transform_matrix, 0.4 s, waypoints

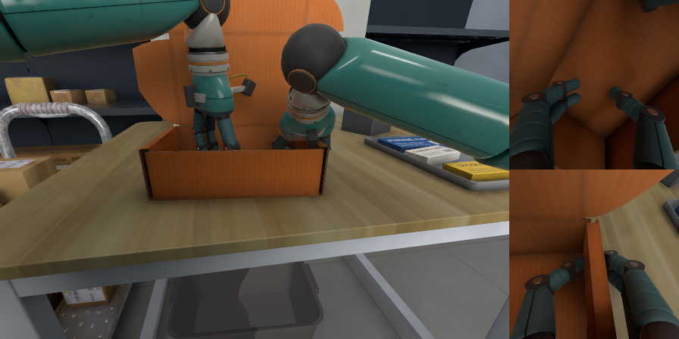R 625 -156 28, 68 -22 -70, -11 -97 19, 9, tips 0 -21 143, 12 5 146, -12 4 145. L 588 15 35, 15 -3 -99, -86 -49 -12, 43, tips 0 32 148, 12 -28 146, -12 -28 146. Base. Head -6 22. Camera 181 -9 175, 92 -10 -37, -10 -99 0
right matrix: 0.724 -0.112 0.681 0.625 0.052 -0.975 -0.216 -0.156 0.688 0.192 -0.700 0.028; gripper: 0.009; thumb: 0.000 -0.021 0.143; index: 0.012 0.005 0.146; middle: -0.012 0.004 0.145
left matrix: 0.485 -0.862 0.147 0.588 -0.869 -0.494 -0.025 0.015 0.094 -0.115 -0.989 0.035; gripper: 0.043; thumb: 0.000 0.032 0.148; index: 0.012 -0.028 0.146; middle: -0.012 -0.028 0.146
base: 0.000 0.000 0.000
head: -0.104 0.383

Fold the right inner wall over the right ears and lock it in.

right matrix: 0.696 -0.031 0.717 0.629 0.118 -0.981 -0.157 -0.139 0.708 0.194 -0.679 0.028; gripper: 0.000; thumb: 0.000 -0.017 0.142; index: 0.012 -0.006 0.144; middle: -0.012 -0.002 0.144
left matrix: 0.545 -0.824 0.157 0.576 -0.833 -0.553 -0.010 0.027 0.095 -0.125 -0.988 0.052; gripper: 0.040; thumb: 0.000 0.029 0.146; index: 0.012 -0.029 0.146; middle: -0.012 -0.029 0.146
